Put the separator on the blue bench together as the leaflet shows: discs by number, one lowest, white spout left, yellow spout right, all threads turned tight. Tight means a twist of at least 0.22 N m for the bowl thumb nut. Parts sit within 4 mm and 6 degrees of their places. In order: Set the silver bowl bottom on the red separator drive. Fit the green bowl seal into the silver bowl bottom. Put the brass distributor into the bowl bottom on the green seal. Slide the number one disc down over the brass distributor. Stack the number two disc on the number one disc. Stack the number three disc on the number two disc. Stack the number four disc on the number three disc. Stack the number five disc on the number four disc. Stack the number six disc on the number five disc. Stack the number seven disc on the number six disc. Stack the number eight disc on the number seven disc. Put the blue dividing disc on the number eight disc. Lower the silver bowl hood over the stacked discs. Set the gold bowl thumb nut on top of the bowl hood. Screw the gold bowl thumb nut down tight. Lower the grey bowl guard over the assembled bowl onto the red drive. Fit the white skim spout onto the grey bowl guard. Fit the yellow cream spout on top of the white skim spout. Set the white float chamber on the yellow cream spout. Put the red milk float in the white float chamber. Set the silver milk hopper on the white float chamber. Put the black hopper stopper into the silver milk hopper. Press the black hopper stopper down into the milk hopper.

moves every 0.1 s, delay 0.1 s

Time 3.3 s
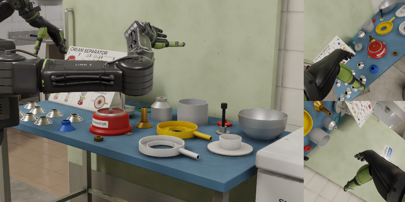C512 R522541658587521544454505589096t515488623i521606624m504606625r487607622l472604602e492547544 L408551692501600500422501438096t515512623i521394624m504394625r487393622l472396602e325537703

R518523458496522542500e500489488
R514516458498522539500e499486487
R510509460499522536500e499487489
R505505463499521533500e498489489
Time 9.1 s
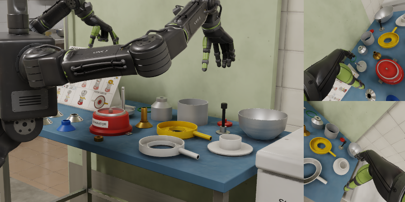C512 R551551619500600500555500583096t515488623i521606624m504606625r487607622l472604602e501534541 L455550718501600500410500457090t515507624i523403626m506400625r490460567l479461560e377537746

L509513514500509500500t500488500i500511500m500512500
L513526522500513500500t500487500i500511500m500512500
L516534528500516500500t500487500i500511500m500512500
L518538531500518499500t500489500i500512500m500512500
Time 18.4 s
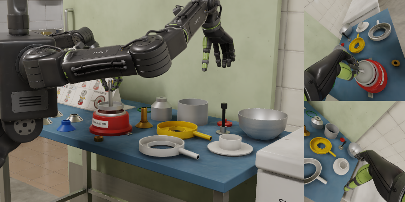C512 R551551619500600500555500584096t515488623i521606624m504606625r487607622l472604602e501535542 L464586696504600499402504517009t515466624i524443625m506440625r490458556l478458551e377551747

L499490499t500510500i500487500m500491500r501503503l501503503
L499480500t500506500i500492500r500501506l501502505
L499470500t500502500i500498500r500500504l501501503
Re501500501 L498466499r500500503l500500502e506486500
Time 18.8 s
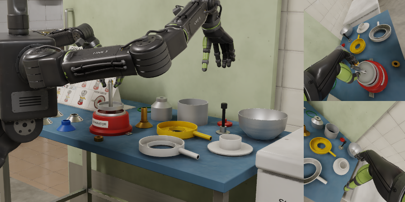C512 R551551619500600500555500583096t515488623i521606624m504606625r487607622l472604602e501535542 L464581696504600499402504517030t515476624i524430625m506431625r490460560l479461554e378550747

L499467499r500500502l500499503e507486500
L499475499r500500502l500500504
L499484500r500500502l500500502
L499492500r500500502l501500501
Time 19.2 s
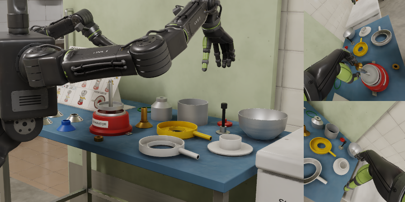C512 R551551619500600500555500584096t515488623i521606624m504606625r487607622l472604602e501535541 L463568696504600499401504517030t515476624i524430625m506430625r490460563l478461558e381545747

Lr500500502l501500501
hold
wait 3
L499500500
hold
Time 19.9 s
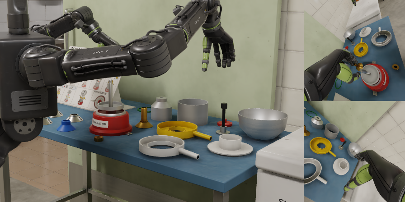C512 R551551619500600500555500583096t515488623i521606624m504606625r487607622l472604602e501535541 L464566696504600499401504517030t515476624i524430625m506430625r490460566l479461560e382544746

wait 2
Lt500501501i500498501m500501500
Lt500508502i499490502m500508496
Lt500521502i496477502m499519479
Lt500530499i495470499m500524461
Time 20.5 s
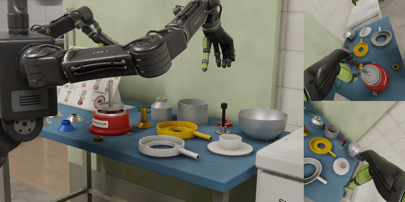C512 R551551619500600500555500583096t515488623i521606624m504606625r487607622l472604602e501535541 L463566696504600499401504517036t515481626i523423627m506436622r490460566l479461560e382544747

Lt500527497i494476496m501515459
Li495488497m501504476
Li497496498m500502491
Lm500501496
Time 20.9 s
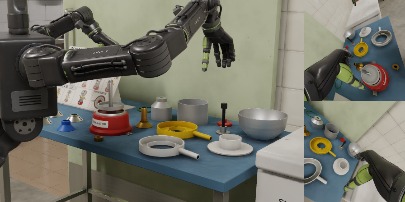C512 R551551619500600500555500583096t515488623i521606624m504606625r487607622l472604602e501535541 L463566696504600499401504517070t515511623i516395624m506456578r490460566l479461560e382544747

hold
L499496500500499500500t500490501i499505500
L499491500499496499500
L501493505498491499500i500502500
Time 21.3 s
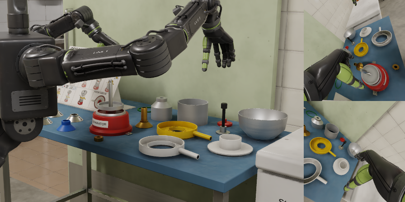C512 R551551619500600500555500583096t515488623i521606624m504606625r487607622l472604602e501535541 L463565696504600498401504515061t515506624i515403626m506457575r490460566l479461560e382544746

L505501514497485499500i500498499
L510510525496479498500i500496498
L513517533495475498500
L514521537494472498500t500497501i500494499m500500499
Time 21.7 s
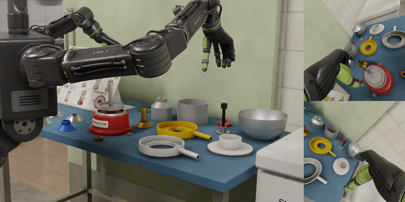C512 R551551619500600500555500584096t515488623i521606624m504606625r487607622l472604602e501535541 L467567704507600494401506490054t515502624i515407627m506457575r490460566l479461560e380545747

L514521538494471497500t500491501i500499500m500500498r500500498l500500498
L515521538495471497500t500501500i500497498m500499500r500500501l500500499
L515521537495471498500r500500501l500500501
L514522537494471498500i500497498m500500501l500500501e507504500
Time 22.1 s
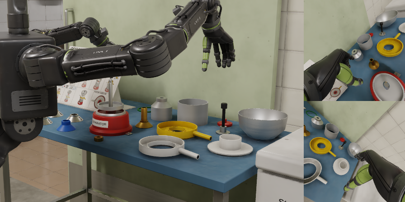C512 R551551619500600500555500583096t515488623i521606624m504606625r487607622l472604602e501535541 L474577721514598489415506448052t515499625i515406627m506456574r490460566l479461559e378549747

L515521537494470498500t500502500e510505500
L515520537495470497500i500496498
L514521537497471496500i500494498
L514522536499471494500t501493501i500498500m500500499r500500499l500500499
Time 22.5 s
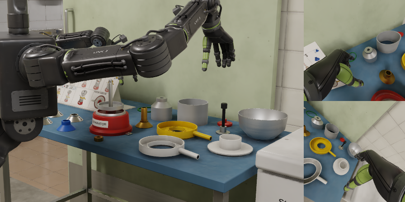C512 R551551619500600500555500584096t515488623i521606624m504606625r487607622l472604602e501534541 L481587738522597489446503416055t515502625i515407627m506457575r490460566l479461560e383552746

L514522535500471494500t501487501i500504501m500500497r500500497l501500497
L514522535500471494500t501484500i500510501
L515521536500470493500t500488500i500510501m500500497r500500497l501499497
L515521536500470493500t499511499i499491498m500500502r500500502l500500502e530512492
